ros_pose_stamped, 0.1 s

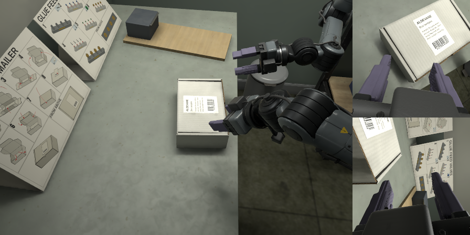R 463 -100 162, 96 -6 -26, 26 -2 97, 60. L 548 146 185, 41 -53 -74, -71 -70 11, 60. Base. Camera 689 629 791, -2 -63 -78, -100 3 0
right_pose: {position: {x: 0.4633, y: -0.1000, z: 0.1621}, orientation: {x: 0.580, y: 0.541, z: 0.417, w: 0.444}}
right_gripper: {position: 0.0599}
left_pose: {position: {x: 0.5481, y: 0.1458, z: 0.1846}, orientation: {x: 0.869, y: -0.342, z: 0.308, w: 0.185}}
left_gripper: {position: 0.0599}
base: {forward: 0.0000, left: 0.0000, turn_left: 0.000}

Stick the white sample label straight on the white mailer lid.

finished: true
